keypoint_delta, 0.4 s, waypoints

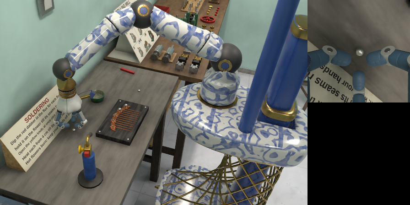R -262 792 857, 1 100 0, 5 0 -100, 23, tips 0 -20 133, 17 10 133, -17 10 133. Base. Camera 821, 4 61 79, 100 -6 0

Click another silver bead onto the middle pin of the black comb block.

R502526500500499495500499504t500500500i500500500m500500500
